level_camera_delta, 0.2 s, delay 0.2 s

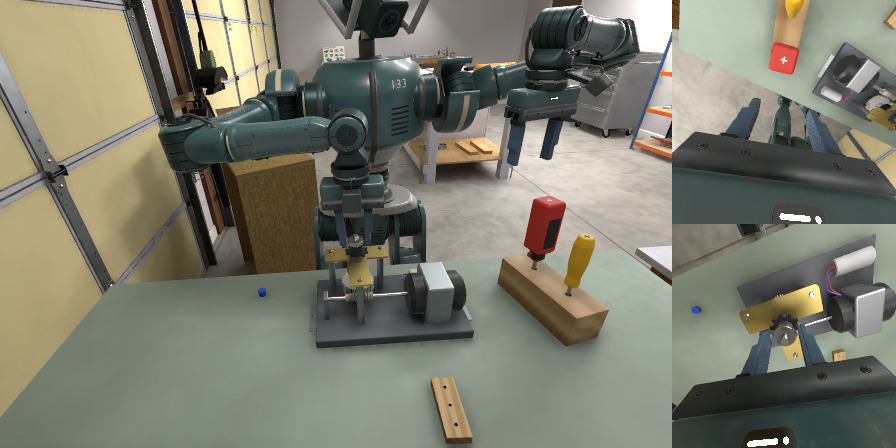R 15 350 562, 1 100 0, 100 -1 -6, 38. L 355 228 627, 0 100 0, -97 0 -26, 64. Base. Camera 526, -3 49 87, 100 6 0

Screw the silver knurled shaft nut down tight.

R500500500499450501462 L500500500 B500500500
